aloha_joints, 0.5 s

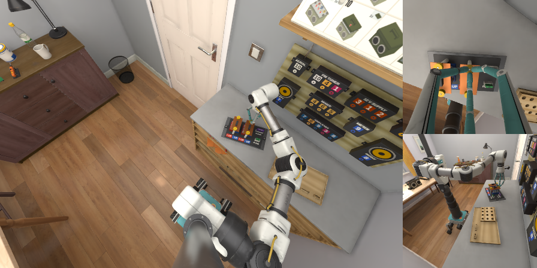R joints 79 0 -74 66 71 -98 160, 658 100 106, 0 0 -100, -12 -99 0, 8, tips 0 -10 199, 8 6 199, -9 5 199. Torso joints 364. Base. Camera 49 34 1045, 31 26 -92, 63 -77 0
[1.376, -0.007, -1.295, 1.145, 1.241, -1.718, 2.788, 0.04, 0.000, -0.010, 0.199, 0.008, 0.006, 0.199, -0.009, 0.005, 0.199, 0.364, 0.000, 0.000, 0.000]

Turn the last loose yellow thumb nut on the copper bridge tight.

[1.376, -0.011, -1.290, 1.141, 1.238, -1.723, 2.824, 0.07, 0.000, -0.011, 0.200, 0.011, 0.007, 0.201, -0.012, 0.004, 0.201, 0.363, 0.000, 0.000, 0.000]
